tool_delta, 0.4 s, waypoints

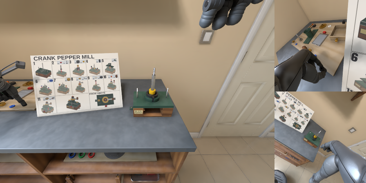R 89 -17 89, 0 100 -3, 0 3 100, 96, tips 15 -12 123, 21 106 124, 4 106 125, -13 107 122, -28 104 102. L -577 300 401, 9 98 15, 87 0 -49, 5, tips 15 -31 124, 16 -58 126, 7 -44 67, -10 -40 59, -21 -40 54. Base. Head 0 17. Camera 368, 0 52 86, 100 0 0

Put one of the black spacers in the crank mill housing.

R500499500t500500500 L428570460500500500495t501488497i502511496m500500496r500499498l500499497 B500500500 E500501
